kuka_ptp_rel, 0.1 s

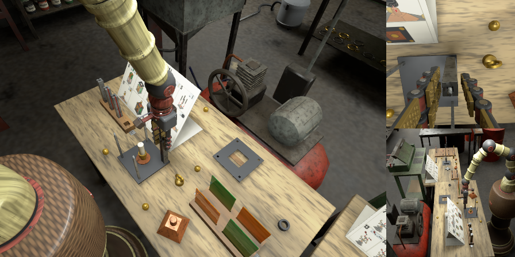R joints 10 14 41 102 1 22 0, 481 -78 153, -1 1 -100, -19 -98 -1, 32. Torso joints 363. Camera 139 -424 863, 51 34 -79, 61 -79 6

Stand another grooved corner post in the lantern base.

PTP_REL {A1 -0.13, A2 -1.40, A3 -0.80, A4 0.73, A5 -0.12, A6 1.49, A7 0.25}
GRIP(35.9)
